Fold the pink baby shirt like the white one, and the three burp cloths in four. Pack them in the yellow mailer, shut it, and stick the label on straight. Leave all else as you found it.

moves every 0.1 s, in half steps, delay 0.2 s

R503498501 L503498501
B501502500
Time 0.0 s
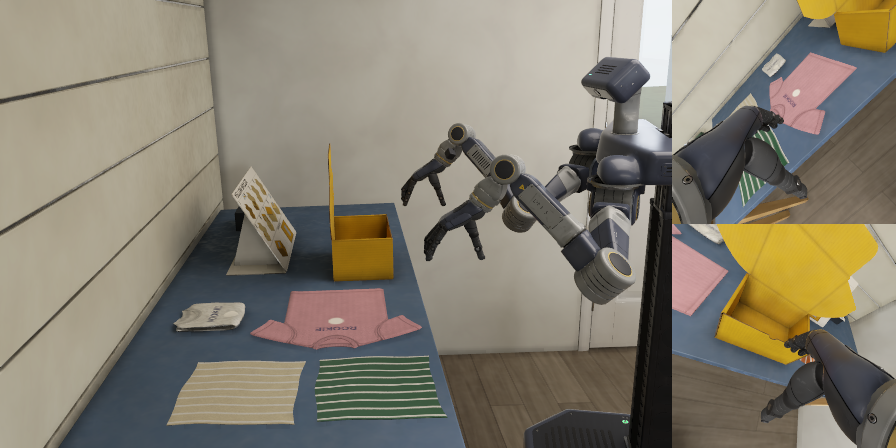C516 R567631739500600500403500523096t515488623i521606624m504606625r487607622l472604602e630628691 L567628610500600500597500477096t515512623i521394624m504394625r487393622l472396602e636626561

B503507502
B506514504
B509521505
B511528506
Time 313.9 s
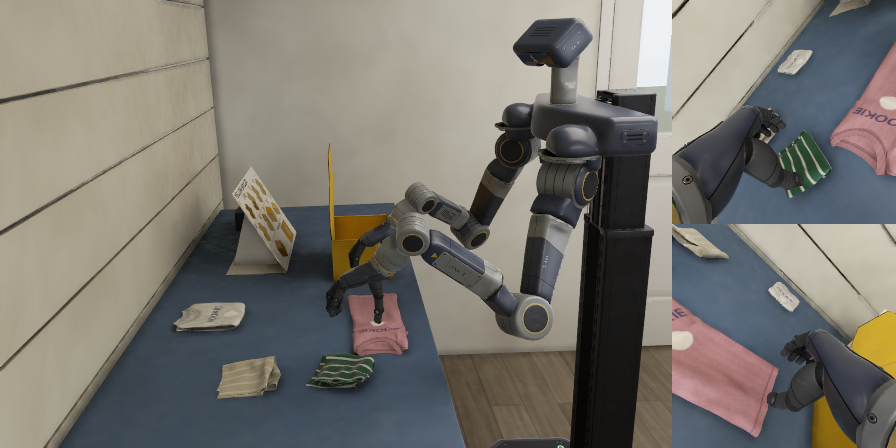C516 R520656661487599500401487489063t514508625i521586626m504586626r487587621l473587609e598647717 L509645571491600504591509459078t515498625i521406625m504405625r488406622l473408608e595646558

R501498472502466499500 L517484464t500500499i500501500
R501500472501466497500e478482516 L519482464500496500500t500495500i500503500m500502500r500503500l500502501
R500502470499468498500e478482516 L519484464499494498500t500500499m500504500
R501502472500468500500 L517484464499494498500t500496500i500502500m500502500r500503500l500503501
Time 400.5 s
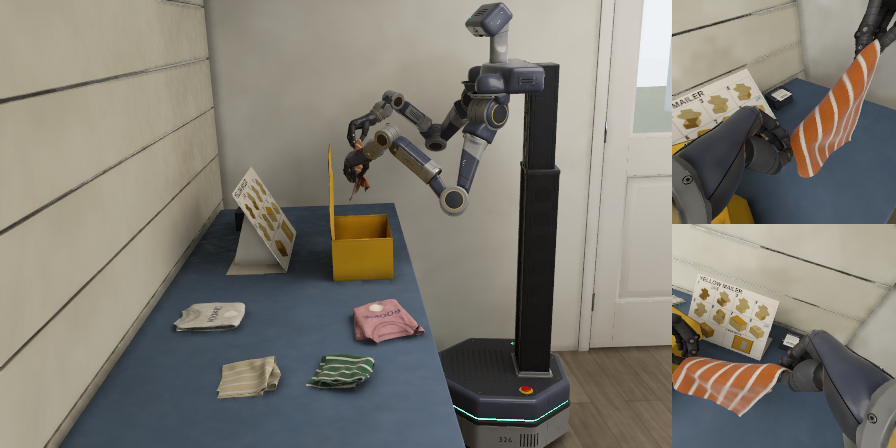C516 R519605861480589459402479503000t514542625i521553626m503549626r487547621l473549610e605611922 L518623810501589545592518464001t515459622i521443625m504443624r488447621l472445609e592633746

Lt500509502i500495501m500496501l500493500
hold
L504500499t500505501i500496500m500496500r500496500l500495500
L506498498t500503500l500496500
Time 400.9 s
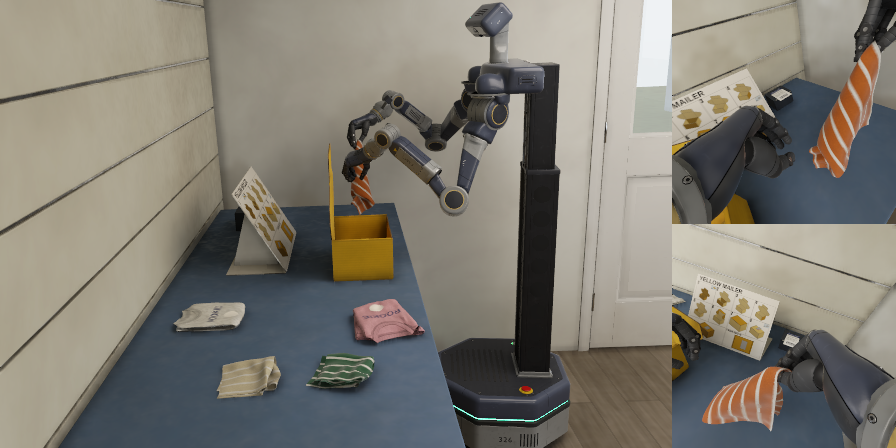C516 R519605861480589459402479503000t514542625i521553626m503549626r487547621l473549610e605611922 L518623810501589545592518464015t515468624i521438625m504438625r488438621l473436609e592633746

L509498495t500505500i500495500m500495500r500495500l500495500
L508498493i500496500m500496500r500496500l500496500
L509498495t500505500i500495500m500495500r500495500l500495500
L509498495t500504500i500496500m500496500r500496500l500496500
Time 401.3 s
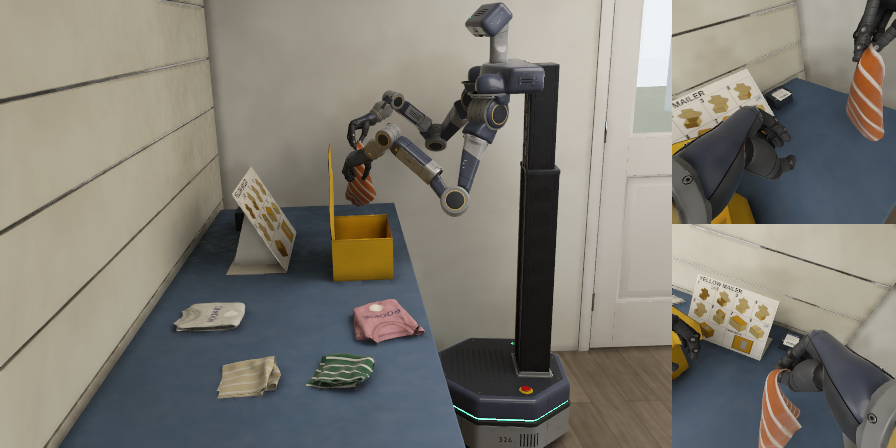C516 R519605861480589459402479503000t514542625i521553626m503549626r487547621l473549610e605611922 L519623809500589545592518464024t515473624i521433625m504433625r488433621l473431609e593633746

L511498494t500505500i500496500m500496500r500495500l500496500
L511498494t500505500i500496500m500496500r500495500l500496500
L509498495t500505500i500496500m500495500r500496500l500495500
L509498495t500505500i500495500m500495500r500496500l500495500
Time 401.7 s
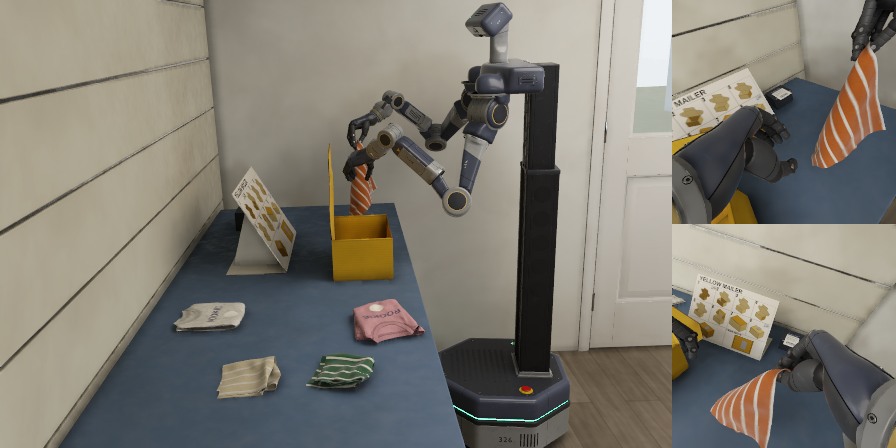C516 R519605861480589459402479503000t514542625i521553626m503549626r487547621l473549610e605611922 L521623808500589545592518464035t515478624i521428625m504428625r488427621l473426609e594634746

L509498495t500504500i500495500m500496500r500496500l500496500
L509498495t500505500i500495500m500496500r500495500l500496500
L507498496
L505498496r500498500
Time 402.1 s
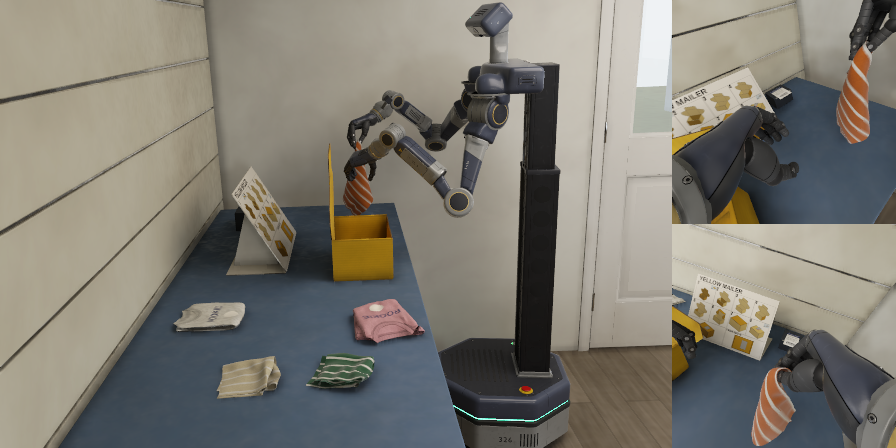C516 R519605861480589459402479503000t514542625i521553626m503549626r487547621l473549610e605611922 L522623808500589545592518464045t515483624i521423625m504423625r488423621l473421610e595634746

hold
hold
hold
hold
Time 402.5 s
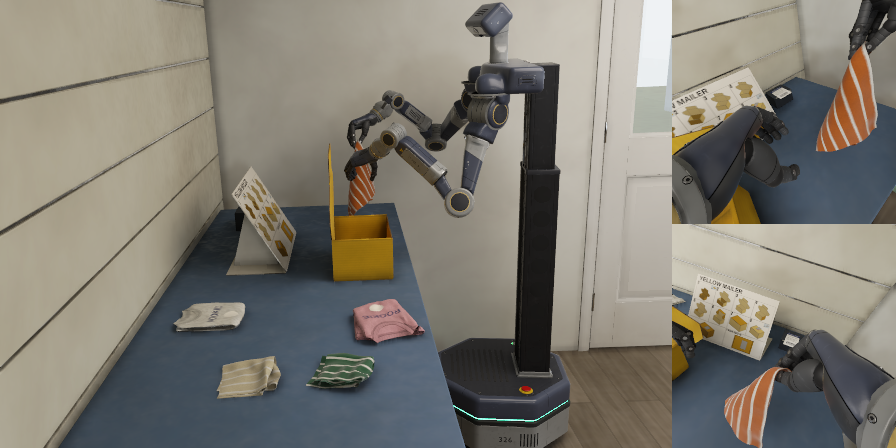C516 R519605861480589459402479503000t514542625i521553626m503549626r487547621l473549610e605611922 L522622807500589545592518464050t515486624i521421625m504421625r488420621l473419610e596635746

hold
hold
hold
hold
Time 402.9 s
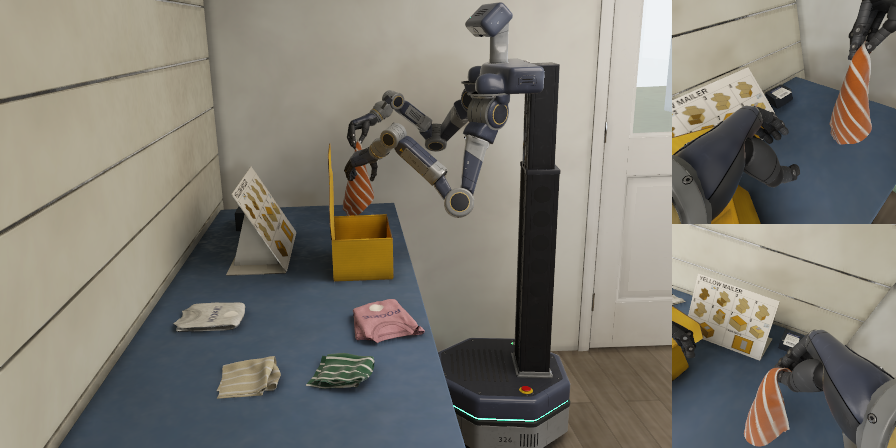C516 R519605861480589459402479503000t514542625i521553626m503549626r487547621l473549610e605611922 L522622807501589545592517464050t515486624i521421625m504421625r488420621l473419610e596635746

hold
hold
hold
hold
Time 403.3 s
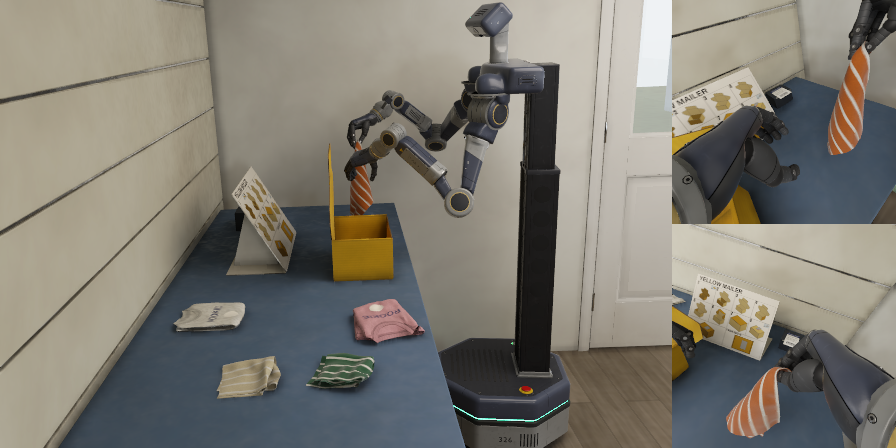C516 R519605861480589459402479503000t514542625i521553626m503549626r487547621l473549610e605611922 L522622807501589545592518464050t515486624i521421625m504421625r488420621l473419610e596635746

hold
hold
hold
hold
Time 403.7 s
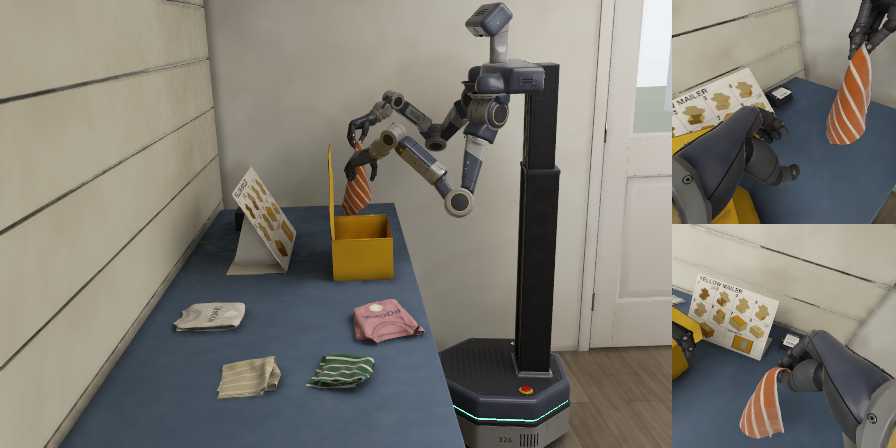C516 R519605861480589459402479503000t514542625i521553626m503549626r487547621l473549610e605611922 L522622807501589545592518464050t515486624i521421625m504421625r488420621l472419610e596635746

hold
hold
hold
hold
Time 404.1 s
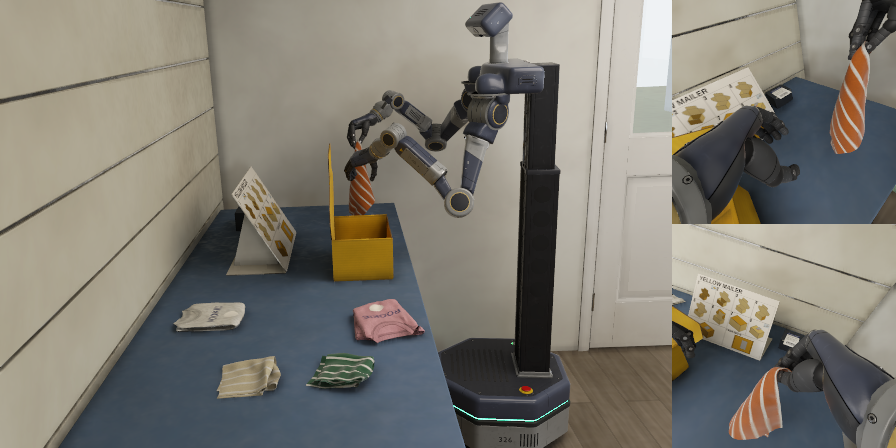C516 R519605861480589459402479503000t514542625i521553626m503549626r487547621l473549610e605611922 L522622807501589545592518464050t515486624i521421625m504421625r488420621l473419610e596635746

hold
hold
hold
hold
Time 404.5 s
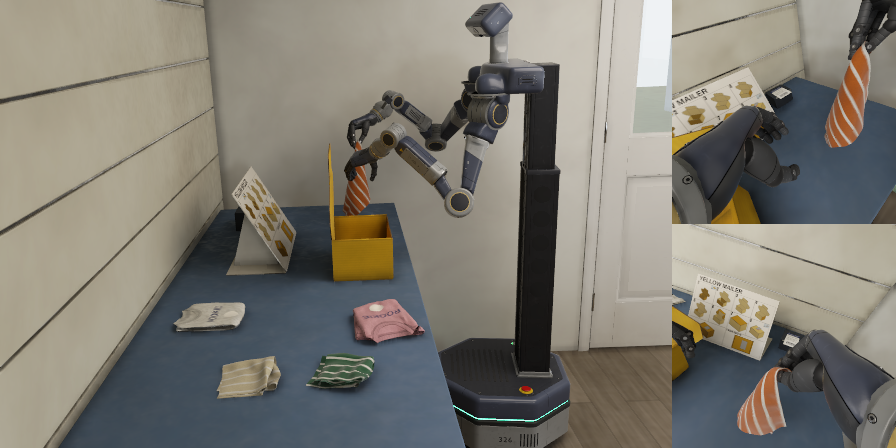C516 R519605861480589459402479503000t514542625i521553626m503549626r487547621l473549610e605611922 L522622807501589545592518464050t515486624i521421625m504421625r488420621l472419610e596635746

hold
hold
hold
hold
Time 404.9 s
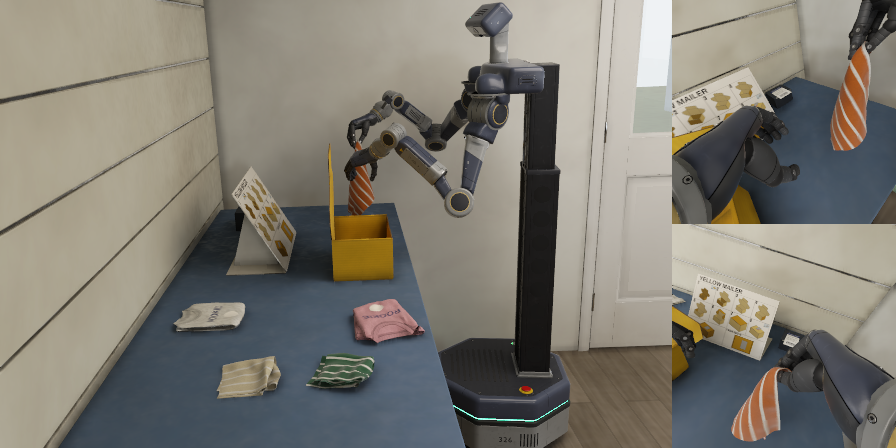C516 R519605861480589459402479503000t514542625i521553626m503549626r487547621l473549610e605611922 L522622807501589545592518464050t515486624i521421625m504421625r488420621l473419610e596635746

hold
hold
hold
hold
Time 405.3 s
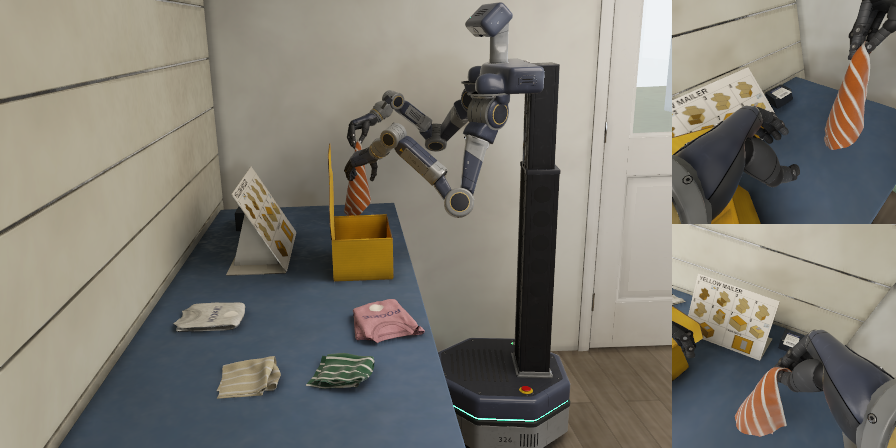C516 R519605861480589459402479503000t514542625i521553626m503549626r487547621l473549610e605611922 L522622807501589545592518464050t515486624i521421625m504421625r488420621l473419610e596635746

hold
hold
hold
hold
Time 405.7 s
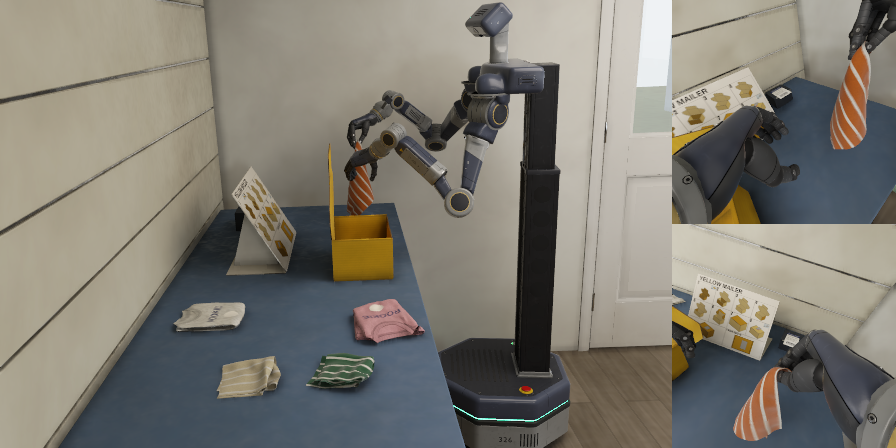C516 R519605861480589459402479503000t514542625i521553626m503549626r487547621l473549610e605611922 L522622807501589545592518464050t515486624i521421625m504421625r488420621l473419610e596635746

hold
hold
hold
hold
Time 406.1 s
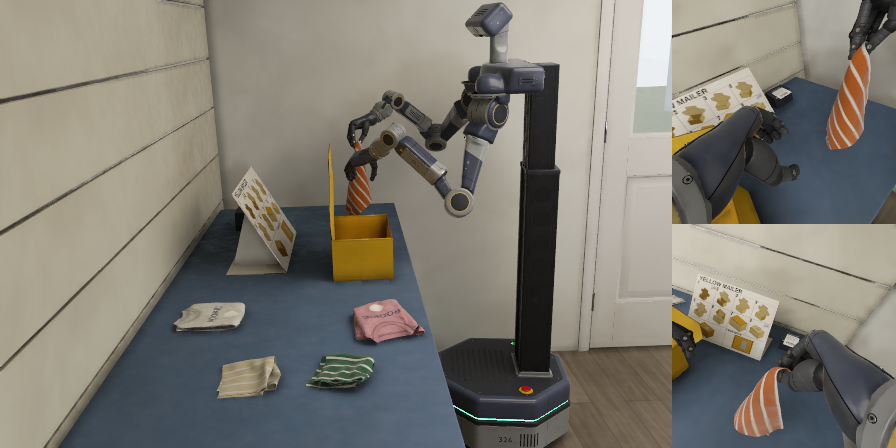C516 R519605861480589459402479503000t514542625i521553626m503549626r487547621l473549610e605611922 L522622807501589545592518464050t515486624i521421625m504421625r488420621l472419610e596635746

hold
hold
hold
hold
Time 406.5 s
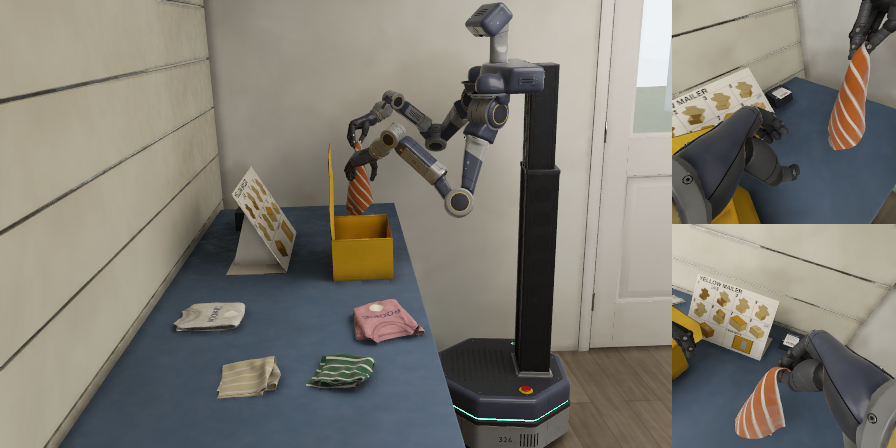C516 R519605861480589459402479503000t514542625i521553626m503549626r487547621l473549610e605611922 L522622807501589545592518464050t515486624i521421625m504421625r488420621l473419610e596635746

hold
hold
hold
hold
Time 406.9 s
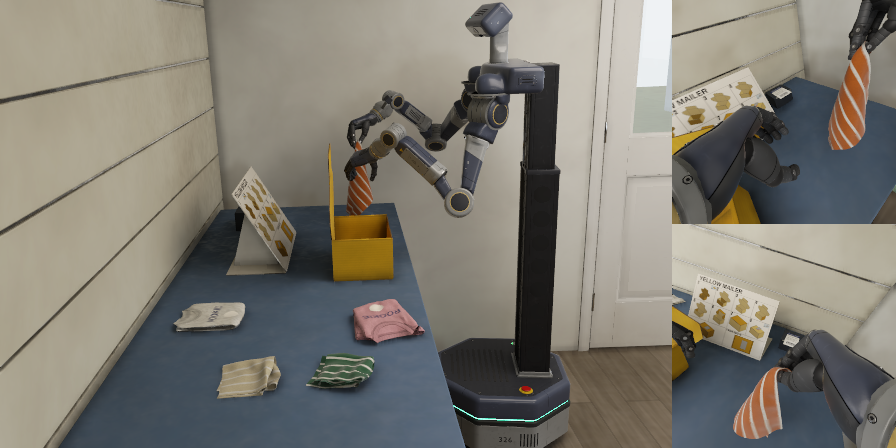C516 R519605861480589459402479503000t514542625i521553626m503549626r487547621l473549610e605611922 L522622807501589545592518464050t515486624i521421625m504421625r488420621l473419610e596635746

hold
hold
hold
hold
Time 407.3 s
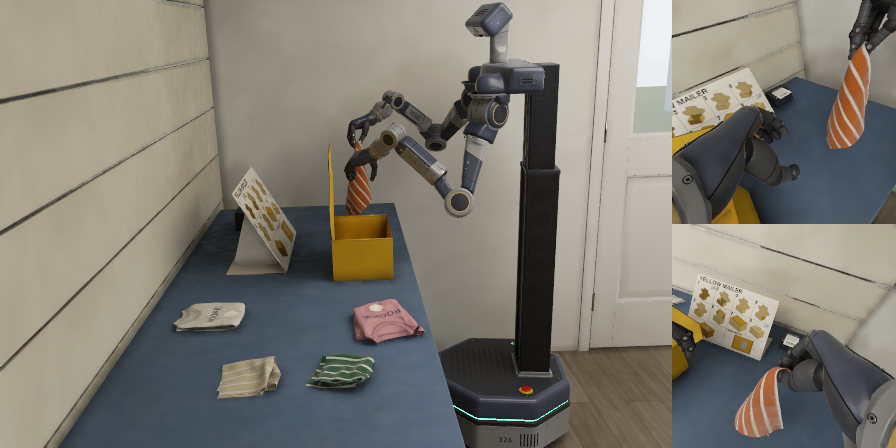C516 R519605861480589459402479503000t514542625i521553626m503549626r487547621l473549610e605611922 L522622807501589545592518464050t515486624i521421625m504421625r488420621l473419610e596635746

hold
hold
hold
hold
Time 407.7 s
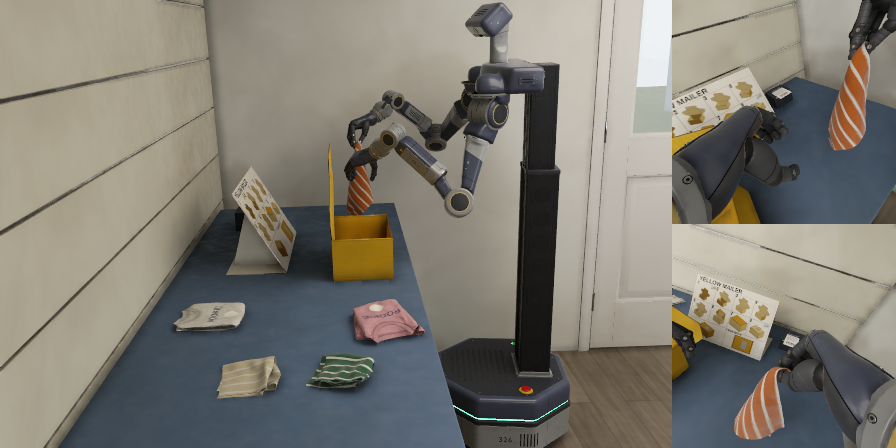C516 R519605861480589459402479503000t514542625i521553626m503549626r487547621l473549610e605611922 L522622807501589545592518464050t515486624i521421625m504421625r488420621l473419610e596635746

hold
hold
hold
hold
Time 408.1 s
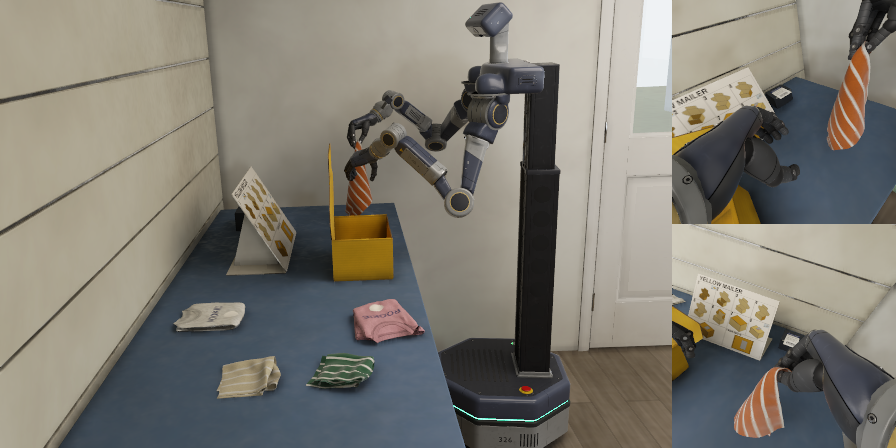C516 R519605861480589459402479503000t514542625i521553626m503549626r487547621l473549610e605611922 L522622807501589545592518464050t515486624i521421625m504421625r488420621l473419610e596635746

hold
hold
hold
hold
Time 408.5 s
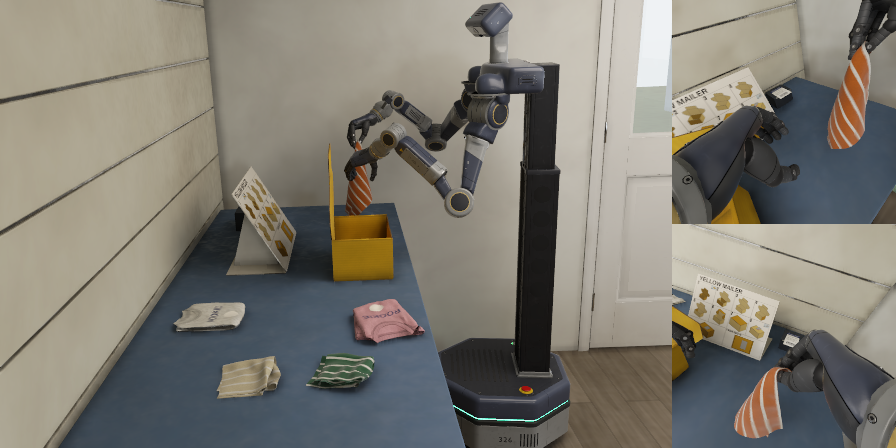C516 R519605861480589459402479503000t514542625i521553626m503549626r487547621l473549610e605611922 L522622807501589545592518464050t515486624i521421625m504421625r488420621l472419610e596635746

hold
hold
hold
hold
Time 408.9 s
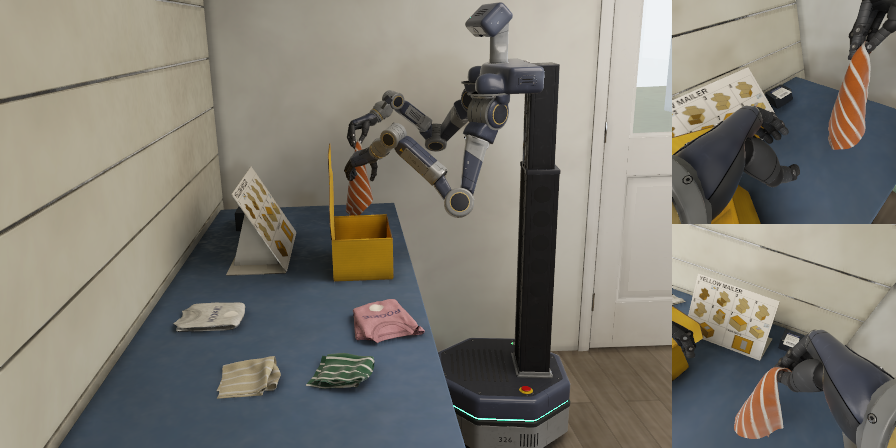C516 R519605861480589459402479503000t514542625i521553626m503549626r487547621l473549610e605611922 L522622807501589545592518464050t515486624i521421625m504421625r488420621l473419610e596635746

hold
hold
R505498496501486502500
R506498494501474504500
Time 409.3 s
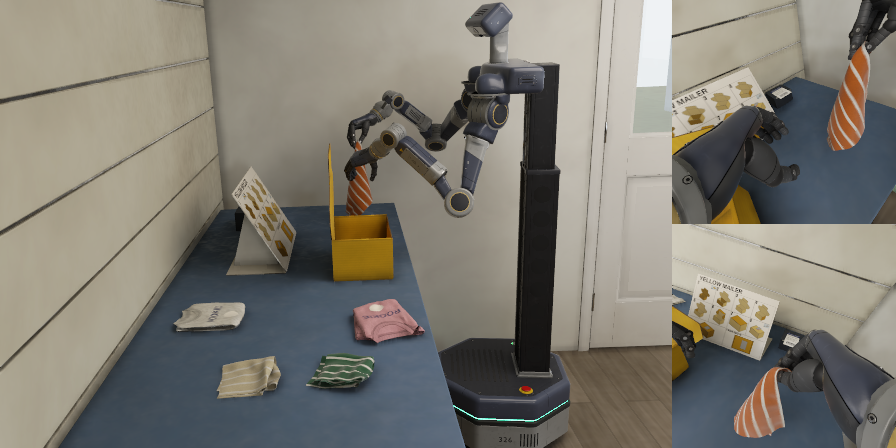C516 R519605861480589459402479503000t514542625i521553626m503549626r487547621l473549610e605611922 L522622807501589545592518464050t515486624i521421625m504421625r488420621l472419610e596635746

R505496496502470506500
R507496496502470506500
R506496494502470506500
R506498492502470506500
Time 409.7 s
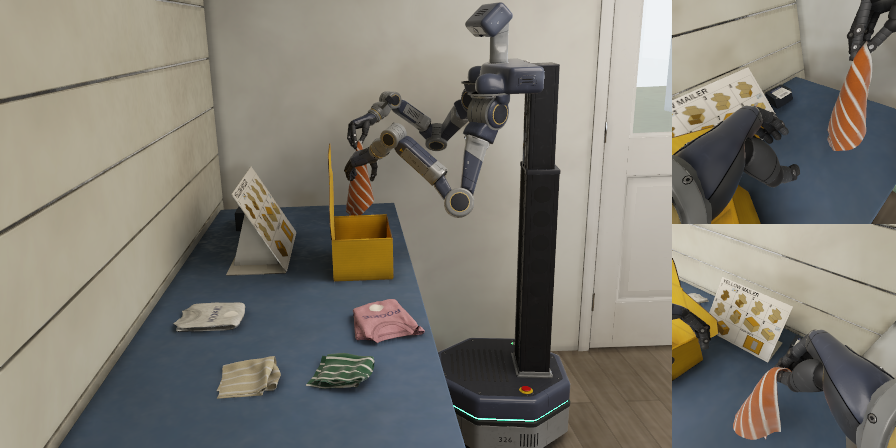C516 R520604860486589456405476482000t514542625i521553626m503549626r487547621l473549610e606611923 L522622807501589545592518464050t515486624i521421625m504421625r488420621l472419610e596635746

R506498492502470506500
R506498494504470505500
R506496494504470505500
R506496494502468506500e485486501
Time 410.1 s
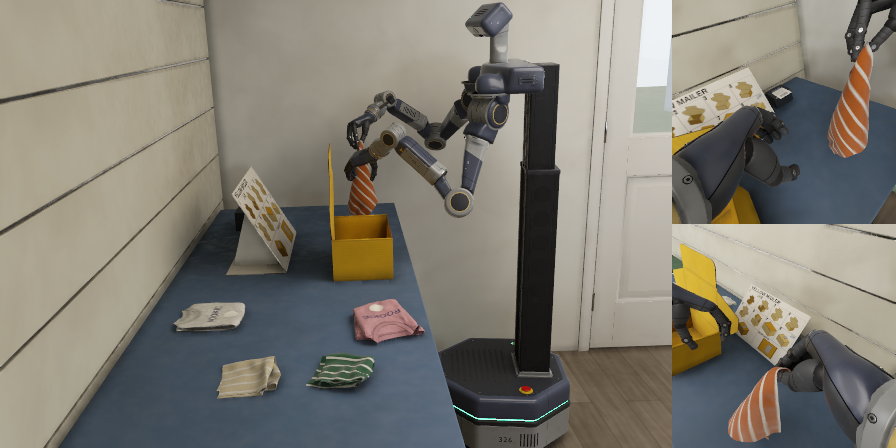C516 R521604858491589455411473463000t514542625i521553626m503549626r487547621l473549610e605610923 L522622807501589545592518464050t515486624i521421625m504421625r488420621l473419610e596635746

R506498494502470506500
R506498492502470506500 Lm500499500l500499500
R508498491502470506500 L502504499504500499500
R506498494504470505500 L503508501509498495500
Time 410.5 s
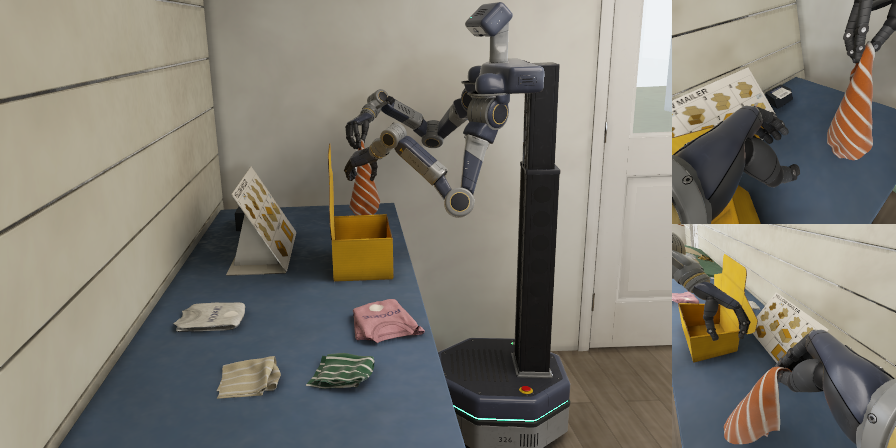C516 R523604857499590456426470440000t514542625i521553626m503549626r487547621l473549610e601607923 L523622807501589545592518464050t515486624i521421625m504421625r488420621l472418610e596635746

R506496494504470505500 L503510501510496492500
R506496494501470504500 L502510499510496492500t500501500i500499500r500499500
R506498492501470504500 L502510499510496492500
R506498492502470506500 L500510500510496492500m500499500l500499500
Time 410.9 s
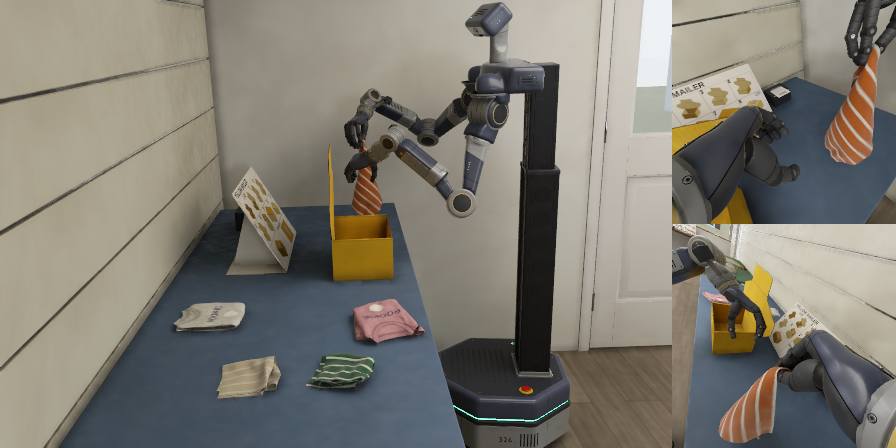C516 R524603856506591458442469424000t514543625i521553626m503549626r487547621l473549610e596605921 L523625808504586551593515467051t515486624i521420625m504420625r487420621l472418610e599636747

R508498491504470505500 L500512500510496492500
R508498491504470505500e471476491 L503512501510496492500r500499500
R506496492502470506500e471474491 L503510501510496492500
R506496494502470506500 L502510499508496493500t500501500i500499500
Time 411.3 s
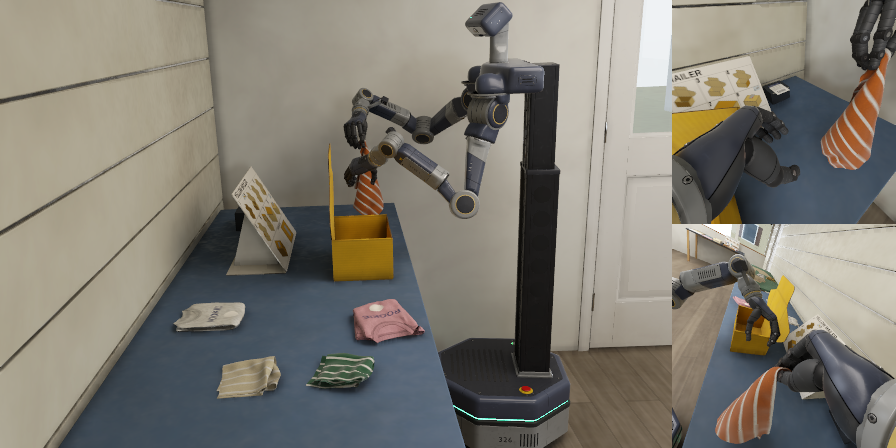C516 R525603854511592462463469413000t514543625i521553626m503549626r487547621l473549610e590601919 L523627808507581558595512471052t515487624i521420625m504419625r487419621l472417610e601637749

R508498493504470505500 L502510499508496493500
R506498492504470505500 L503510501511498494500m500499500l500499500
R506496492502470506500 L503510501511498494500
R508496491502470506500 L503512501510496492500t500501500i500499500r500499500
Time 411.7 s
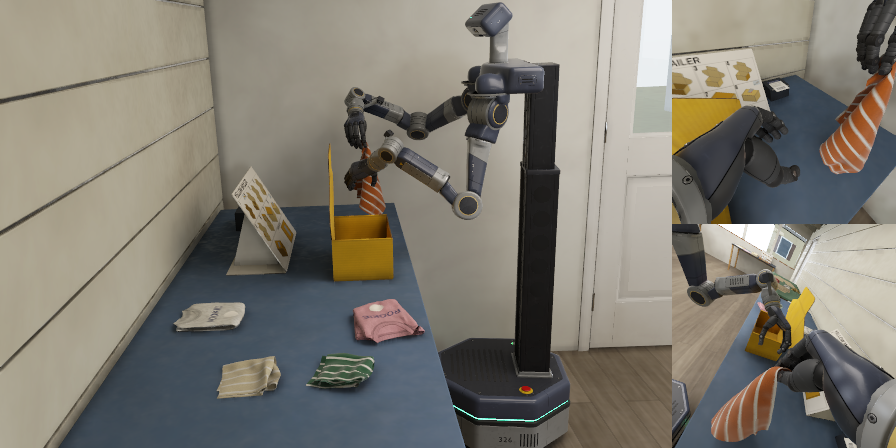C516 R526603853516593467485470406000t514543625i521553626m503549626r487547621l473549610e585596916 L523629809510577563596509474053t515487624i521419625m504419625r487419621l472416610e604638750

R508498491504470505500 L503512501510496492500
R508498493504470505500 L503510501510496492500
R508498493504470505500 L503510501508496493500
R506498492504470505500 L503512501508496493500m500499500
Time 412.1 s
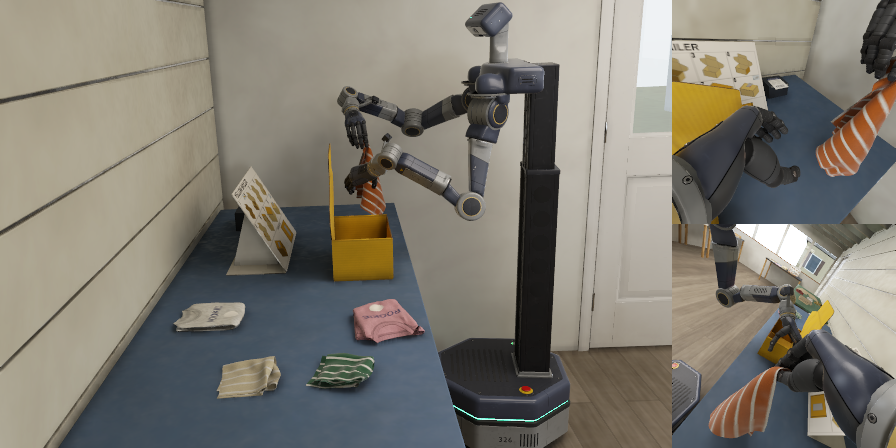C516 R527603851519594473508471405000t514543625i521553626m503549626r487547621l473549610e579592911 L523632809513571569597505477054t515488624i521418625m504418625r487418621l472416610e606639752

R506498492502468506500 L503510501510498492500
R508496491502468506500e477470476 L502510499510498492500
R509496490504470505500e478464480 L502506499
R508498493504470505500e481460481
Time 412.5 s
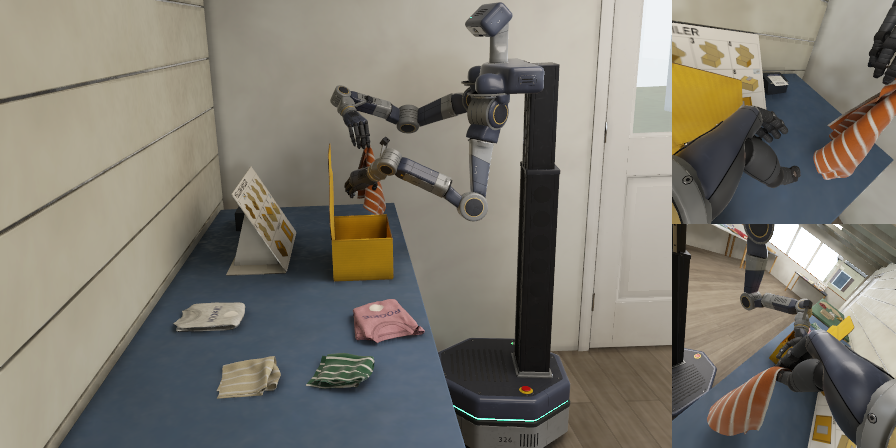C516 R528602850520596479532474409000t514543625i521553626m503549626r487547621l473549610e574587906 L523634810515565575598501480055t515488624i521418625m504418625r487418621l472416610e608640753

R508498493502470506500e480462479
R508498493502470506500e481450483
R508496491504470505500e483438482
R508496493504472505500e486430484
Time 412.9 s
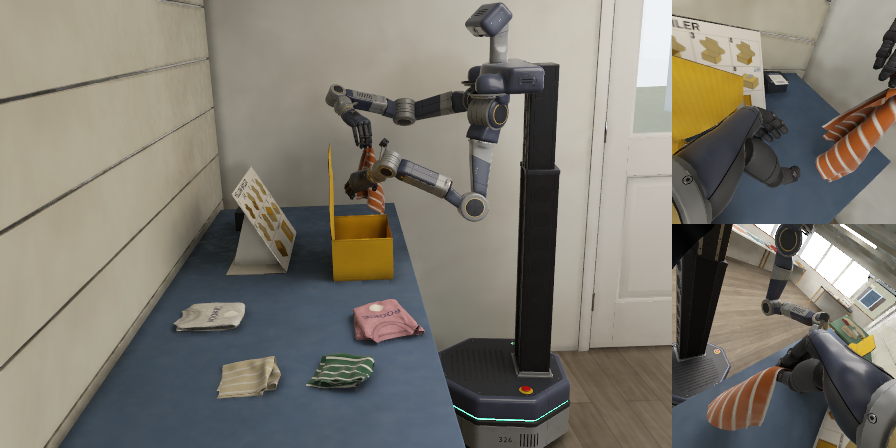C516 R529602848520597486553477418000t514543625i521553626m503549626r487547621l473549610e570578902 L523635810515565575598500480055t515488624i521418625m504418625r487418621l472416610e608640753

R507498496501484502500e492458488
Re496486493
hold
hold
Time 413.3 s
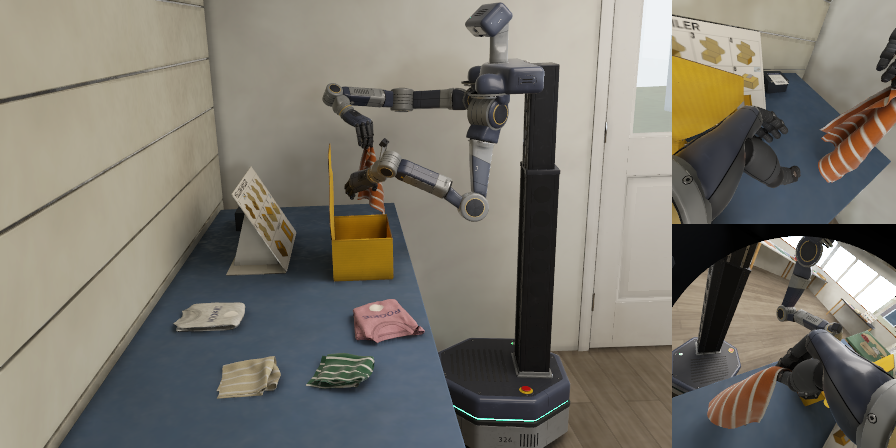C516 R530602847520597490563479425000t514543625i521553626m503549626r487547621l473549610e568568900 L523634810515565575598500480055t515488624i521418625m504418625r487418621l472416610e608640753

hold
hold
hold
hold
